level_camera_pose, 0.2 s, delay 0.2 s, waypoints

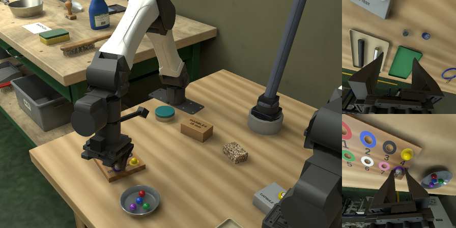R -130 571 674, -6 99 -14, 91 0 -42, 29. L 245 488 394, 0 100 3, 76 2 -65, 75. Camera 599, 0 53 85, 100 0 0
R468643419494599486591500458029 L561622348500600503576502435075

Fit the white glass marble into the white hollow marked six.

R468643419494599486591500458013
